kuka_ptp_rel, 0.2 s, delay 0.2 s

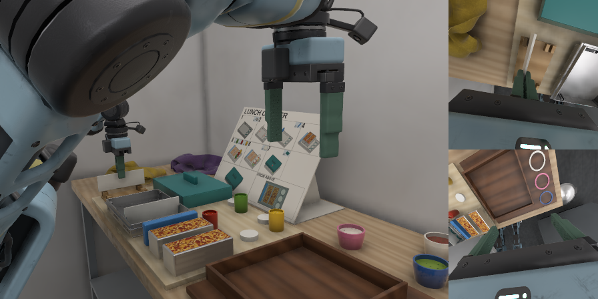R joints -3 137 57 87 128 -102 36, 481 -307 295, 0 0 -100, 0 -100 0, 110. L joints 138 96 -91 125 98 -105 39, 340 466 82, 0 1 -100, 15 -99 -1, 3. Torso joints 360. Base. Camera 214 -699 380, 38 90 -20, 92 -39 -3

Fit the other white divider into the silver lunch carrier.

R: PTP_REL {A1 -0.02, A2 -0.01, A3 -0.01, A4 0.12, A5 0.00, A6 0.07, A7 0.08}
L: PTP_REL {A1 0.71, A2 -6.22, A3 -0.56, A4 2.01, A5 3.23, A6 1.08, A7 8.65}
L: GRIP(0.0)
